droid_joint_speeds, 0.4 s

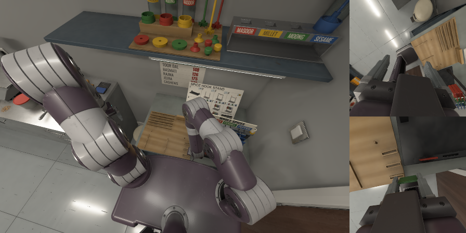R joints -38 72 13 122 15 -38 28, 286 -51 98, 23 -1 -97, -4 -100 0, 49. L joints 50 6 24 118 0 32 -1, 253 424 391, 0 1 -100, 76 -65 0, 94. Torso joints 971. Base. Camera 8 20 983, 52 12 -85, 24 -97 0

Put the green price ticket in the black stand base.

[1.03, 0.01, 0.17, 0.07, -0.30, -0.31, -0.43, 0.57, 0.01, 0.01, 0.00, -0.01, 0.01, 0.00, -0.02, 0.00, 0.000, 0.000, 0.000, 0.000]
